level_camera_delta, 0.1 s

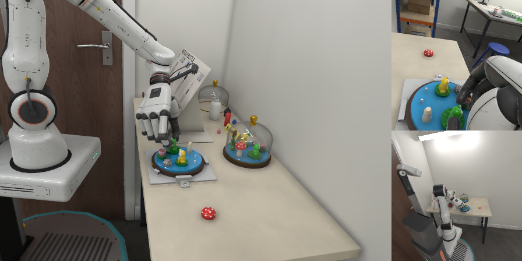R -31 403 760, 32 93 -16, -24 -8 -97, 13, tips 25 42 155, 25 91 156, 9 62 105, -14 57 94, -31 55 84. Base. Camera 1233, 4 42 91, 100 -9 0

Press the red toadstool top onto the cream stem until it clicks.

R505474489500494500510t499492500i499509500m500500500l500501500 B500500500
